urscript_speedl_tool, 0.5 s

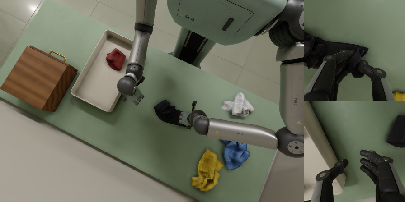R -103 907 157, 0 100 1, 78 0 -63, 29, tips 0 -24 145, 23 22 146, 0 22 146, -23 22 146. L 198 983 27, -2 100 0, 96 2 -29, 4, tips 0 9 143, 23 -6 144, 0 -13 146, -23 -4 144. Base. Camera 1783, 0 99 14, 100 0 0

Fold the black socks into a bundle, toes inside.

speedl(in_tool([0.000, -0.009, 0.000, 0.00, 0.00, -0.02]), a=5) # right
rq_move(149) # right
set_thumb([0.000, -0.027, -0.001]) # right
set_index([0.000, 0.026, 0.000]) # right
set_middle([0.000, 0.028, 0.001]) # right
set_ring([0.000, 0.027, 0.000]) # right
speedl(in_tool([-0.001, -0.010, -0.028, -0.02, -0.01, 0.02]), a=5) # left
rq_move(255) # left
set_thumb([0.000, 0.004, 0.002]) # left
set_index([0.000, -0.004, 0.003]) # left
set_middle([0.000, -0.002, 0.002]) # left
set_ring([0.000, -0.003, 0.000]) # left
set_base([0.000, 0.000, 0.000])
